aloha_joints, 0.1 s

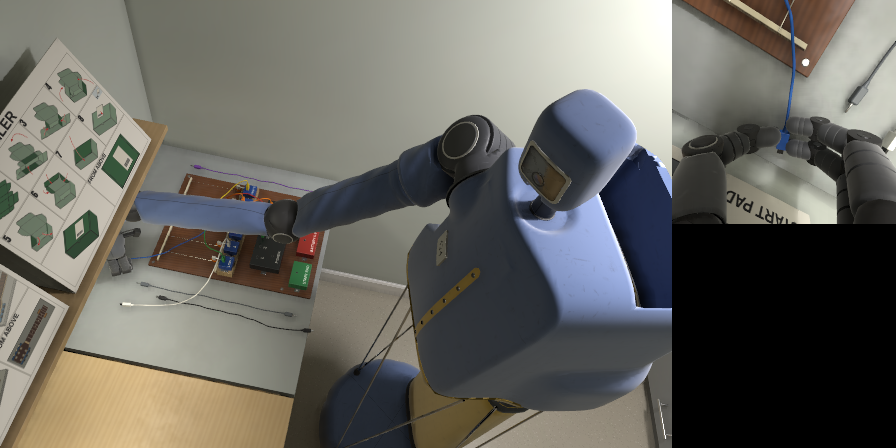R joints 40 9 4 49 -35 -91 -78, 955 -365 25, -3 -7 -100, -25 97 -6, 5, tips 0 -15 159, 15 12 160, -15 13 160. Torso joints 934. Base. Camera 511 478 1557, -13 -54 -83, -99 5 12
[0.696, 0.149, 0.071, 0.861, -0.612, -1.586, -1.356, 0.03, 0.000, -0.015, 0.159, 0.015, 0.012, 0.160, -0.015, 0.013, 0.160, 0.934, 0.000, 0.000, 0.000]

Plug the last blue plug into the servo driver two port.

[0.630, 0.144, 0.099, 1.007, -0.639, -1.593, -1.336, 0.00, 0.000, -0.011, 0.156, 0.015, 0.008, 0.158, -0.015, 0.008, 0.158, 0.934, 0.000, 0.000, 0.000]
